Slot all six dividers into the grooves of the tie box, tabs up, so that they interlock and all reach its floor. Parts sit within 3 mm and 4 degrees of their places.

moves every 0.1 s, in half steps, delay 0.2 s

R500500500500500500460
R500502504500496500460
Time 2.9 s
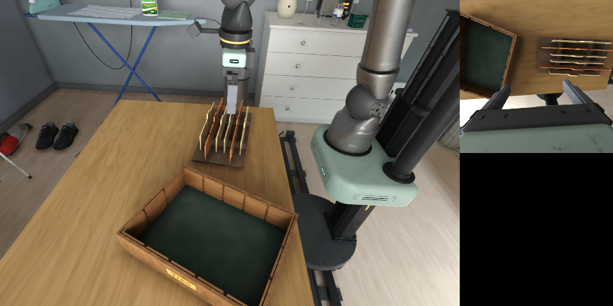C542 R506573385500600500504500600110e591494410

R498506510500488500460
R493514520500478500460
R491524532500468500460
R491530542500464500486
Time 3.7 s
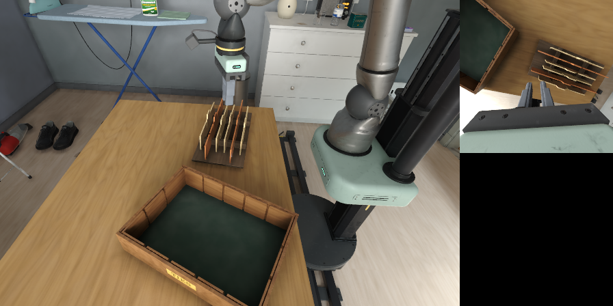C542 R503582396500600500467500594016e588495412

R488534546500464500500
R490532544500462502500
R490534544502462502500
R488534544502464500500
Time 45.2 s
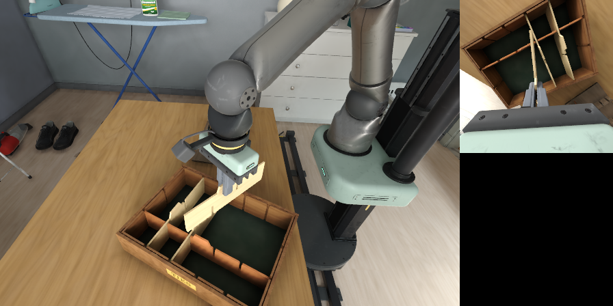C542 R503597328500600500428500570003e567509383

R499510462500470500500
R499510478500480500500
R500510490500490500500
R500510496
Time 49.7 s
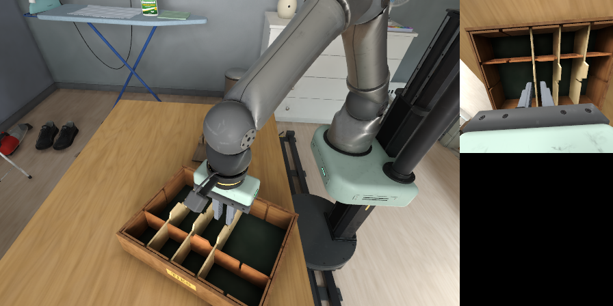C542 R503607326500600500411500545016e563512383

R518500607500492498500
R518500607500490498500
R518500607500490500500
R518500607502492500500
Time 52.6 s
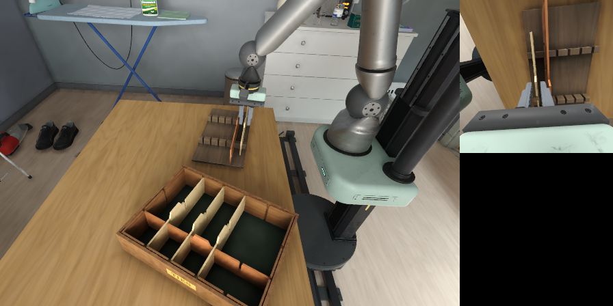C542 R521620424500600500401500517016e584496418

hold
hold
R500500500500500500484
hold
hold
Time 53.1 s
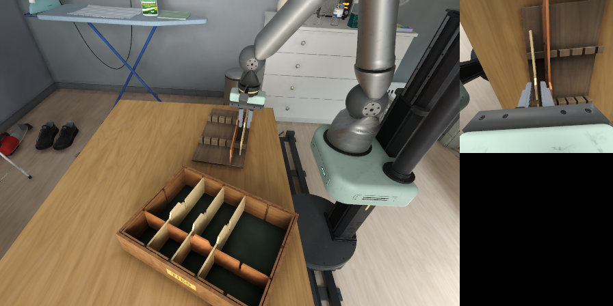C542 R521621424500600500401500517016e583496419

hold
hold
hold
R500484500
R500466500
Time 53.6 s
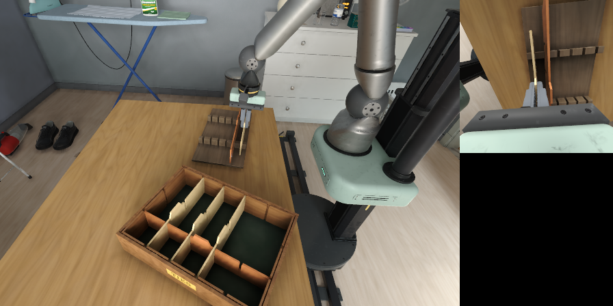C542 R521621424500600500401500517003e583496419

R500444500
R500426500
R500420498
R500428494
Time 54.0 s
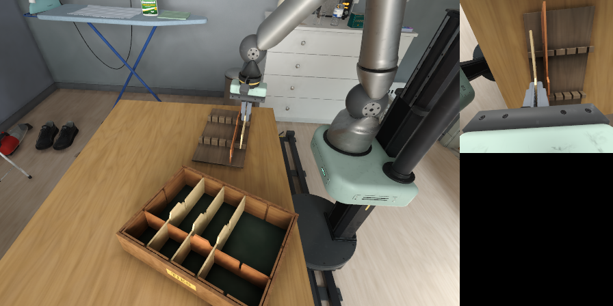C542 R521609424499600500401499517003e592494417

R499450476500502498500
R498474452500506498500
R497490426500506500500
R497496406500508500500
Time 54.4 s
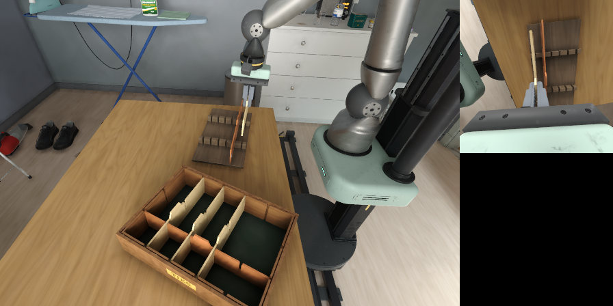C542 R521598418500600500402500519003e598493416

R496500396498508500500
R496502396498508500500
R498500396500508500500
R496500396500508500500
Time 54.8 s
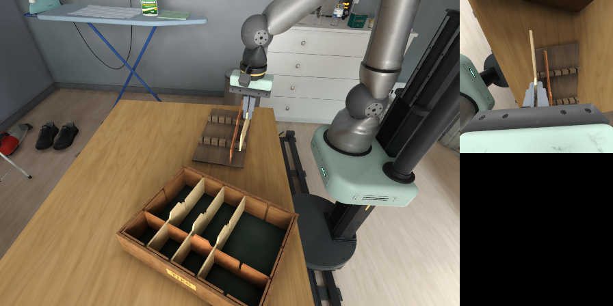C542 R520597399500600500403500524003e597493413

R496500394498508500500
R496500394498508500500
R496500396500508500500
R496500396500508500500
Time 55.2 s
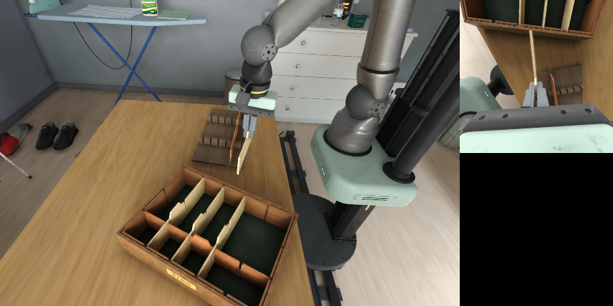C542 R518597373500600500405500531003e589495408

R498500396498508500500
R498500396498508500500
R498500396500508500500
R496500394500508502500
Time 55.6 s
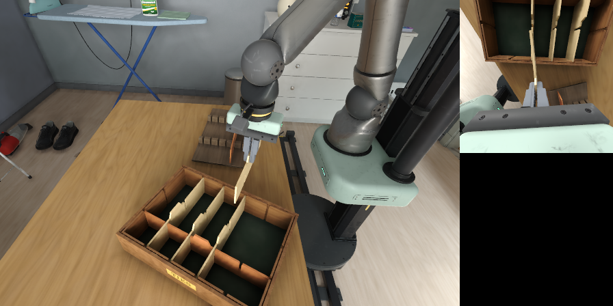C542 R517597350501600500407500537003e580498401

R496500396500508502500
R496502398498508500500
R495504400498508500500
R497508408500508500500
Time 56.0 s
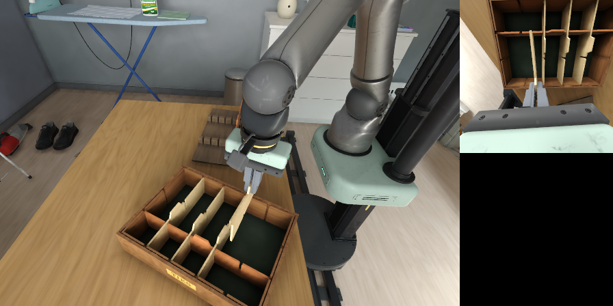C542 R516597327500600500410500543003e571505390

R498510432500506500500
R497510458498504500500
R499508482
R500510494
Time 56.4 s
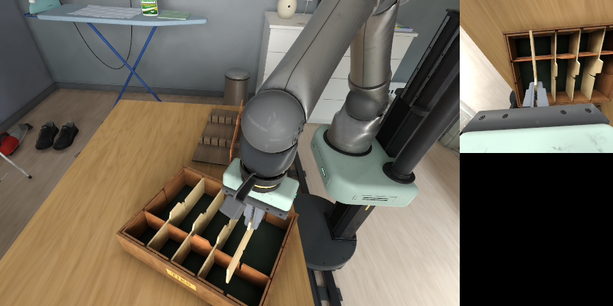C542 R515599311500600500412500547003e566511380

R500508500
R500506500
hold
hold
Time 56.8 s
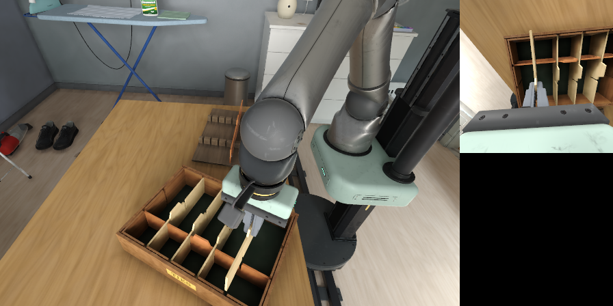C542 R515601311500600500412500547003e566512379

hold
R500506502502502500500
R502514502
R502516500
R500514500
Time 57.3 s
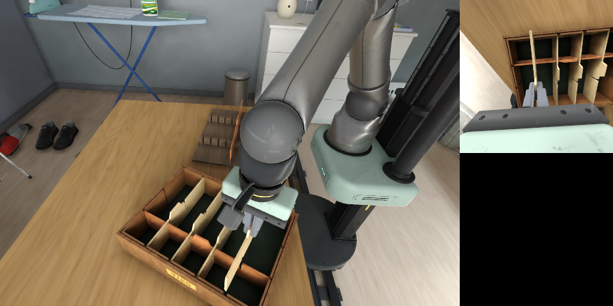C542 R515603311500600501412500548003e565512379

R498514500
R500516500
R500524500
R500532500500500502500
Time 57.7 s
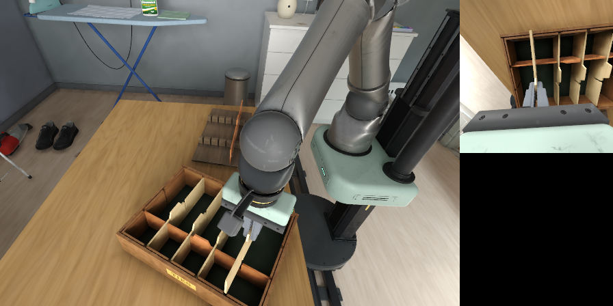C542 R515606311500600501412500548003e564513378

R500540500
R500542500
R500544500
R500540500
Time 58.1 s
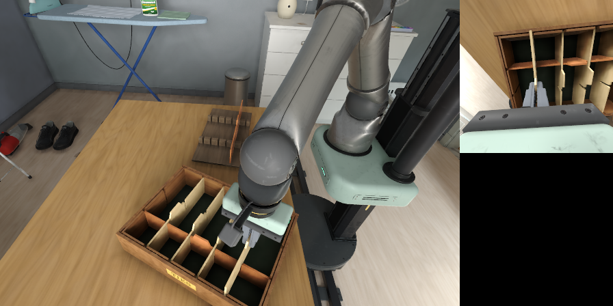C542 R515614311500600501412499548003e563515376

R500530500
R500518500
R500508500
hold
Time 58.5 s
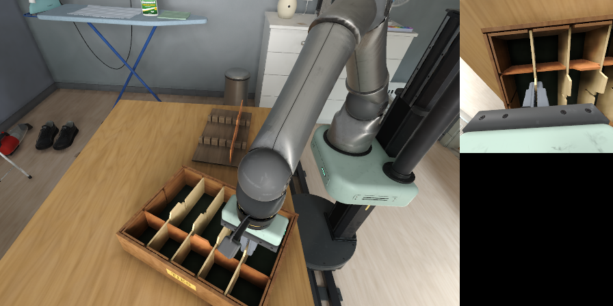C542 R515621311500600501412499548003e561518375

hold
R500500500500500500513
hold
hold
hold
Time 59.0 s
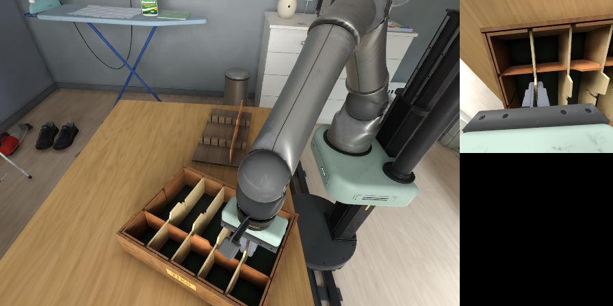C542 R515621311499600500412499548016e561518375

hold
hold
hold
R500486500
R500468500
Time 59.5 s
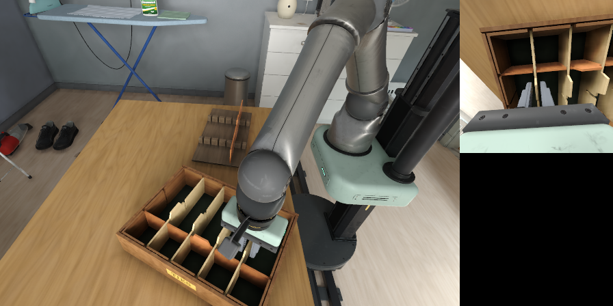C542 R515621311499600500412499548016e561518375

R500444504498500498500
R500434510
R499446532500496500500
R500470556502494500500
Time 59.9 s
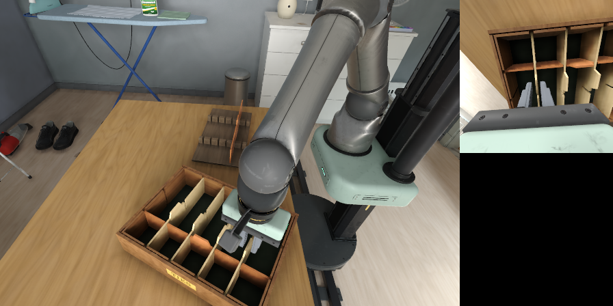C542 R515613311500600500412500548016e564514378

R499486582500492500500
R499496598500492500500
R498500606500492500500
R496500606500492500500
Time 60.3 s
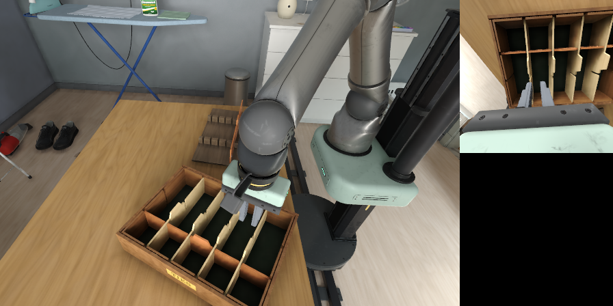C542 R515607323500600500410500544016e567508386

R496498608502492500500
R498500606502492498500
R498500606500492498500
R498500606500492500500
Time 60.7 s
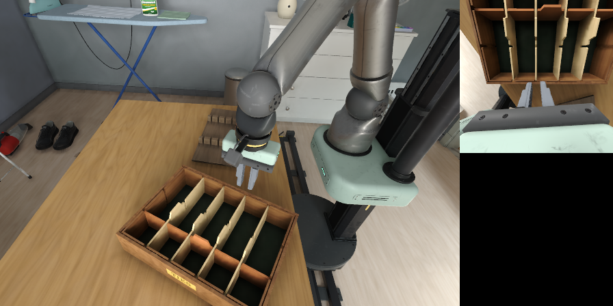C542 R515606349500600500408500538016e575500400

R498500606500492500500
R496500606502492500500
R498500608502492500500
R498500606500492500500
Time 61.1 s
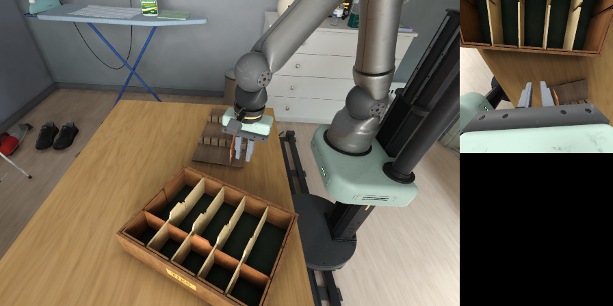C542 R515607373500600499405500532016e582497409

R498500606500492500500
R498500606502492500500
R498500606502492500500
R496500606500492500500
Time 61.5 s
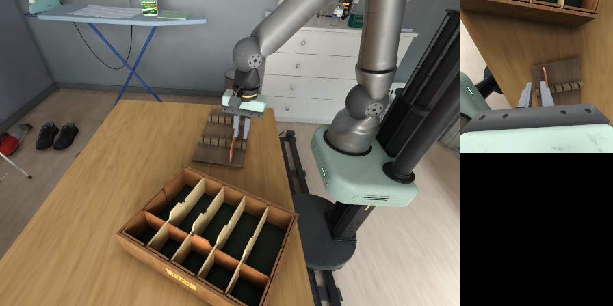C542 R515607396500600500403500526016e587495414

R498502602500492500500
R499504594502492500500
R500506570502494500500
R498506544500496500500
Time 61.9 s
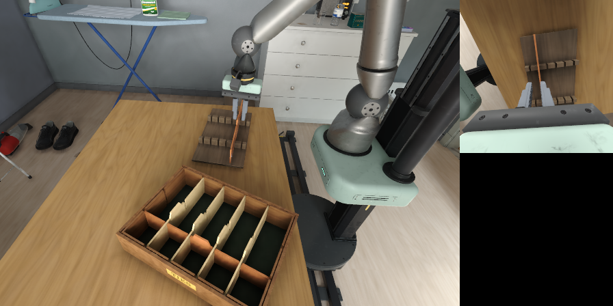C542 R515607419500600500402500520016e588495419

R499506520
hold
R500502500
hold
